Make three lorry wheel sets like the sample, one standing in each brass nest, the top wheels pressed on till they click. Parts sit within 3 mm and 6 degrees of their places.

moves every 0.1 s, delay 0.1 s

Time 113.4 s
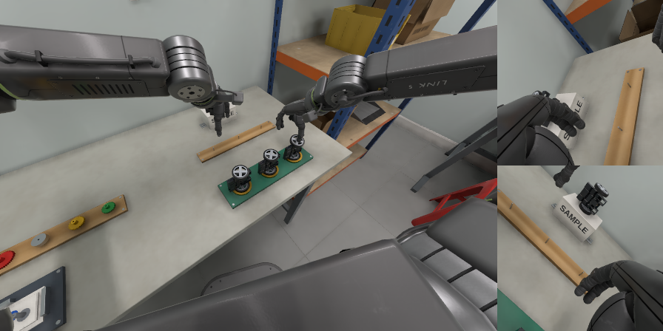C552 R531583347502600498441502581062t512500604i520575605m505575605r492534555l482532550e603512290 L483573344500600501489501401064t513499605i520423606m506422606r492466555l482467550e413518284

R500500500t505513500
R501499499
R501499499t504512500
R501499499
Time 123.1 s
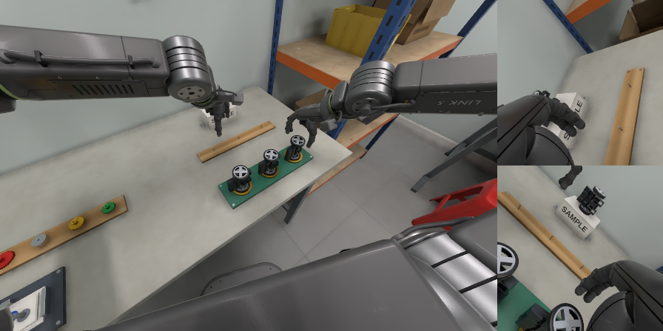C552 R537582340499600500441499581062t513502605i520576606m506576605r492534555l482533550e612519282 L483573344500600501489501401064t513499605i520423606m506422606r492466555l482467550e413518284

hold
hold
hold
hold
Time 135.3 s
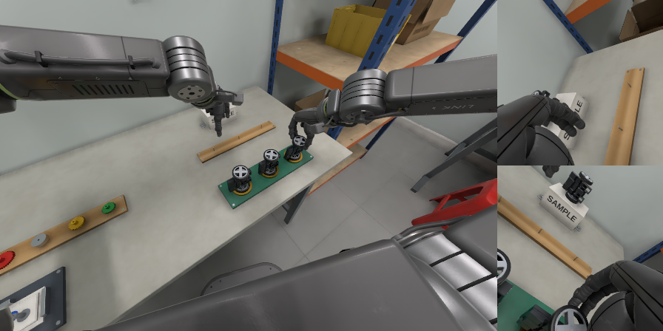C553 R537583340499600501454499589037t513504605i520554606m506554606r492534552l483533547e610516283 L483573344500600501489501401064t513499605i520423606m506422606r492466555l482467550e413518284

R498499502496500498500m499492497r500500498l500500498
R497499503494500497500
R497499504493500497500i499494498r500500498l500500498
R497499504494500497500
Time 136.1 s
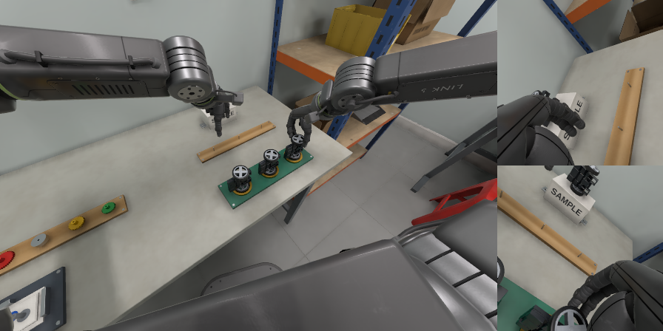C553 R536583342503600491454509589037t512504605i520554606m505553606r492534548l482533544e605511287 L483573344500600501489501401064t513499605i520423606m506422606r492466555l482467550e413518284

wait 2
Rr499501499l500501500
hold
R499500499500499500500
R498501500500497500500
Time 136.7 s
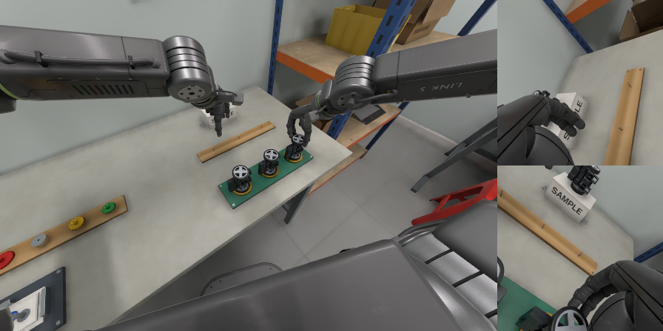C553 R536583342504599490454510588037t512504605i520553605m505553606r491535547l482535543e605511287 L483573344500600501489501401064t513499605i520423606m506422606r492466555l482467550e413518284

R498503500
R498504500501497500500
R499503500
hold
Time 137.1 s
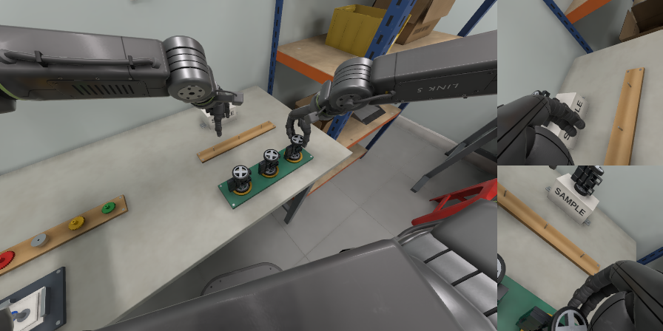C553 R536585342504600491452510587037t511503605i520553605m505553606r491535547l482535543e605511288 L483573344500600501489501401064t513499605i520423606m506422606r492466555l482467550e413518284

R500501499500500500500
hold
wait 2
Rt501507500i500498499m500496498
Rt500501500i500500501m500500501
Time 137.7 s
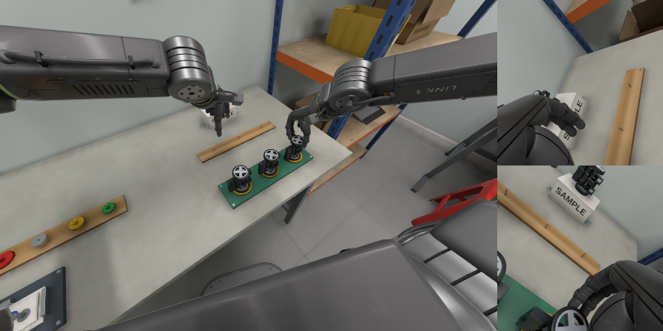C552 R536585342504600491452510587038t512503605i520553605m505553605r491535547l482535543e605512288 L483573344500600501489501401064t513499605i520423606m506422606r492466555l482467550e413518284

Rt500499500i500501500m500501500
Rt500499500i500502500m500502500
Rt500498500i500502499m500502499
Rt500498500i500503500m500503500
Rt500492500i500512500m500512500r500500502l500500501
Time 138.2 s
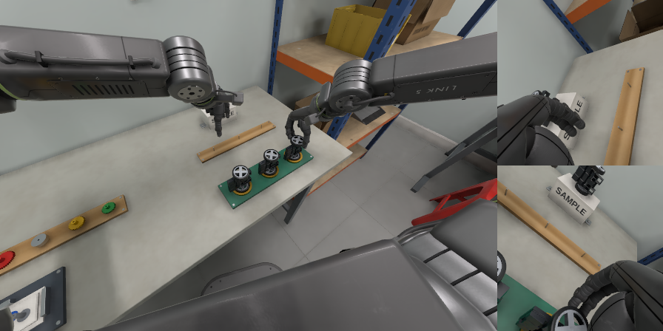C553 R536585342504600491452510587043t512500605i520556605m505556605r491535547l482535543e605512288 L483573344500600501489501401064t513499605i520423606m506422606r492466555l482467550e413518284

Rt501489499i500523500m500522500r500499503l501498505
Ri500523500m500523500r500499506l500499503
hold
Rr500500504l500500501
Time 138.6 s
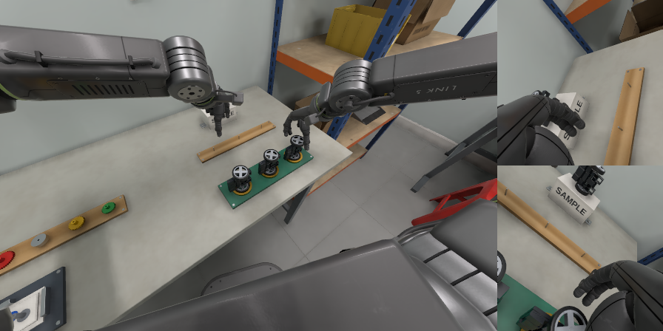C553 R536585342504600491452510587076t512490603i520580606m505579606r491534552l482534546e605512288 L483573344500600501489501401064t513499605i520423606m506422606r492466555l482467550e413518284

Rt500501500r500500502
Rt500502501r500500502l500500502
R500499498t500503501
R500499497t500503501
R501499496t500504501l501500501
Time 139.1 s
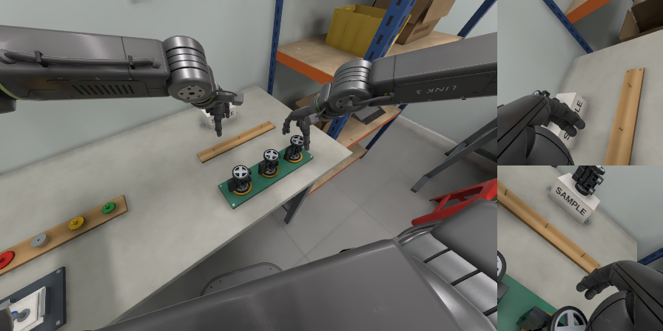C553 R536585342504600491452510587077t513492604i520582606m505582606r491534555l481534548e605512288 L483573344500600501489501401064t513499605i520423606m506422606r492466555l482467550e413518284

hold
R501499496
R501497496t500501500
R500494497l500499501
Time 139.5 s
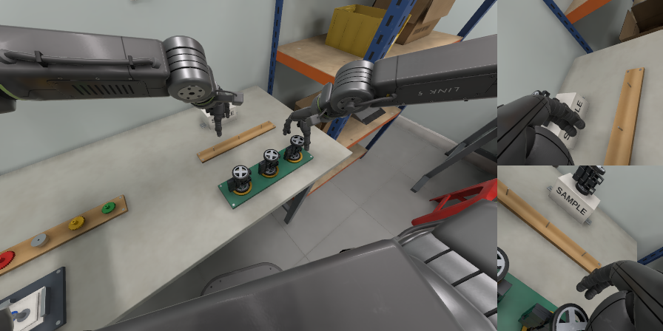C553 R536585341504600491452510587074t513495605i520582606m505582606r491534555l482534549e605512287 L483573344500600501489501401064t513499605i520423606m506422606r492466555l482467550e413518284

R500490497
R500486498501500500500
R500477499502500500500
R500465500503500501500
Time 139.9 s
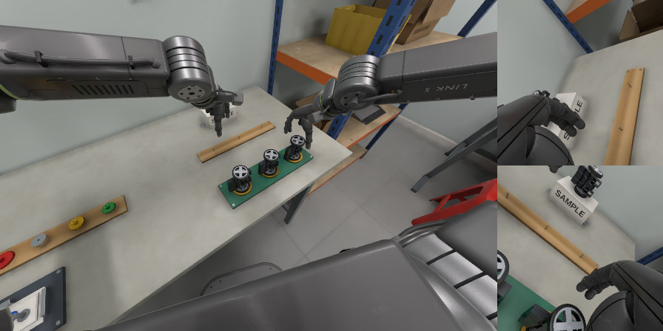C553 R536581341504600492452509587074t513496605i520582606m505582606r491534555l482533550e606511285 L483573344500600501489501401064t513499605i520423606m506422606r492466555l482467550e413518284

R503455508504500502500
R508449522505500502500
R512451534505500502500
R514459540505500502500
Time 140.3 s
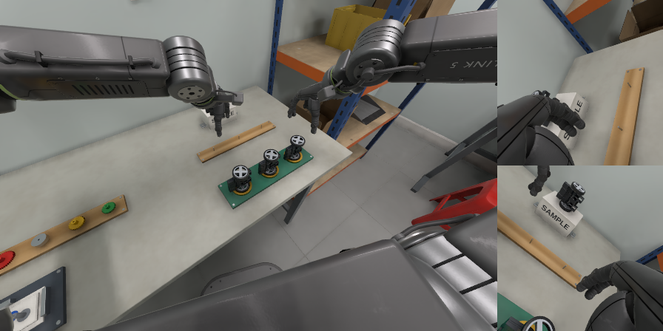C552 R538567347502600496452504587074t513496605i520582606m505582606r491534555l482533550e608510282 L483573344500600501489501401064t513499605i520423606m506422606r492466555l482467550e413518284

R512468538
R510477531503500501500
R507484521503500501500
hold
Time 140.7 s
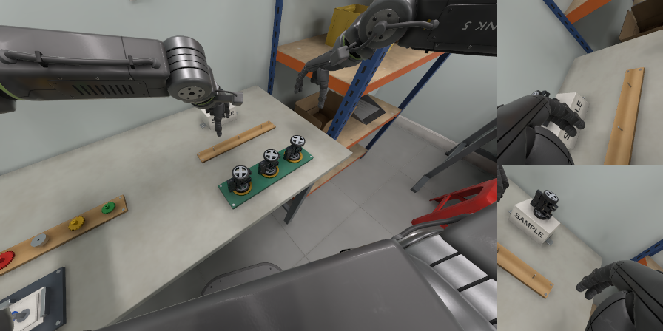C553 R542558357500600499451501587074t513496605i520582606m505582606r491534555l482533550e606510283 L483573344500600501489501401064t513499605i520423606m506422606r492466555l482467550e413518284

hold
hold
hold
hold
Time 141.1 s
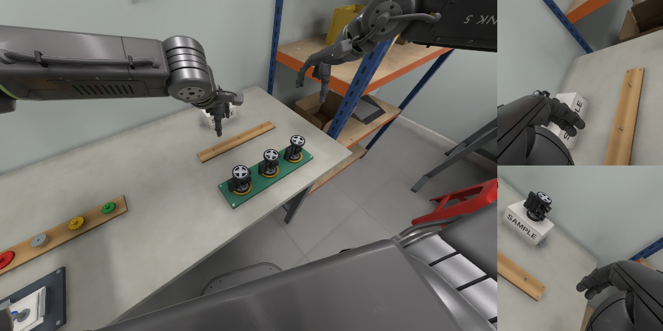C553 R543557359500600501452499587074t513496605i520582606m505582606r491534555l482533550e606510284 L483573344500600501489501401064t513499605i520423606m506422606r492466555l482467550e413518284

hold
hold
hold
hold
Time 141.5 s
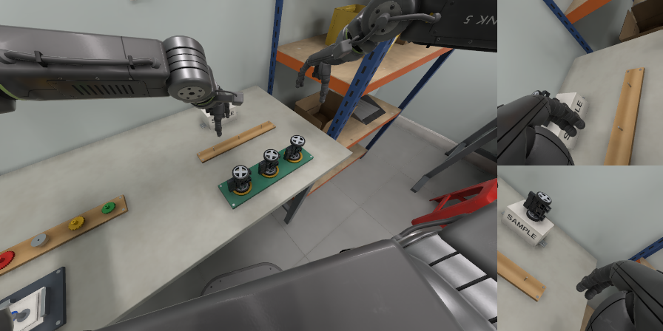C553 R543557359500600501452499587074t513496605i520582606m505582606r491534555l482533550e606510284 L483573344500600501489501401064t513499605i520423606m506422606r492466555l482467550e413518284

hold
hold
hold
hold
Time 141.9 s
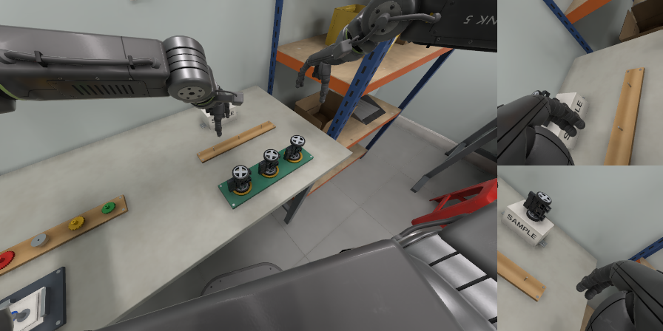C553 R543557359500600501452499587074t513496605i520582606m505582606r491534555l482533550e606510284 L483573344500600501489501401064t513499605i520423606m506422606r492466555l482467550e413518284

done
